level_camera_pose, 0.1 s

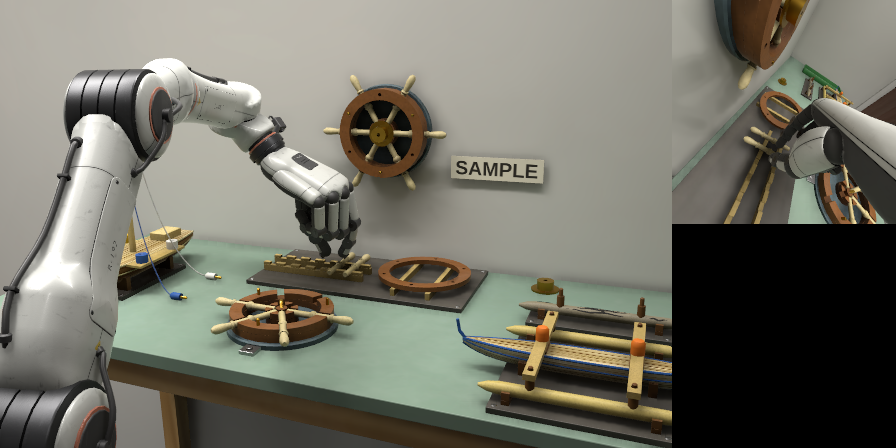R -23 375 1182, 9 99 8, 91 -5 -42, 0, tips 30 54 177, 30 90 178, 8 51 103, -13 47 96, -28 48 88. Base. Camera 436, -1 27 96, 100 3 0
R494594545509599508591495458000t500500500i500500500m500500500r500500500l500500500 B500500500

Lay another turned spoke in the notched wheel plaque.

R494595546509599508591495459000r499500499l501501500
